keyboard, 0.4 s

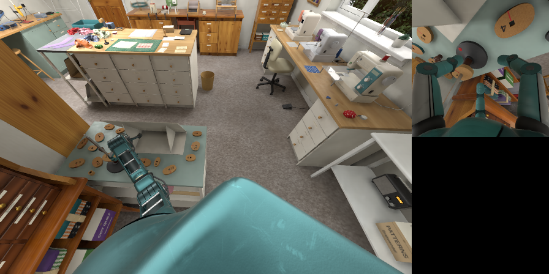R -459 678 382, -37 93 1, 25 11 -96, 74, tips 0 -45 152, 39 23 152, -39 23 153. Base. Head -54 53. Camera 1581, 0 80 60, 100 0 0

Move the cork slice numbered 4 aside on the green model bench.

> d30 f14 k8 e24 j2
